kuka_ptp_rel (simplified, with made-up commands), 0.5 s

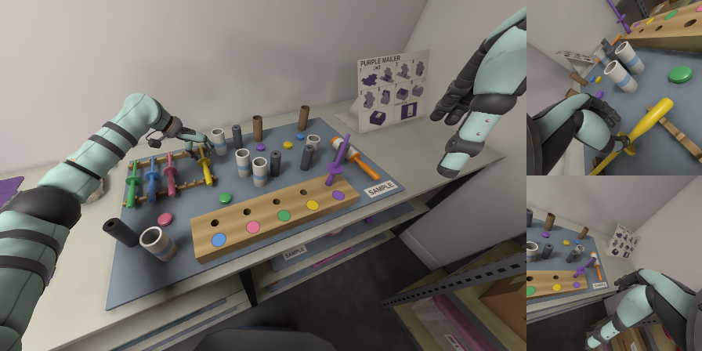R joints 155 74 -83 126 -118 139 -124, 332 -160 1206, -3 0 -100, 86 -51 -3, 81, tips 13 -10 103, 18 89 104, 3 90 105. L joints 69 51 -34 67 119 -91 -18, 634 236 904, -1 0 -100, -42 91 0, 26, tips 13 -20 105, 18 -58 105, 3 -59 105. Torso joints 186. Base. Head 3 36. Camera 184 4 1303, 68 4 -73, 4 -100 -1

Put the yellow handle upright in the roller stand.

L: PTP_REL {A1 -1.73, A2 -0.35, A3 0.32, A4 1.28, A5 -1.99, A6 2.27, A7 -1.09}
L: GRIP(25.9)
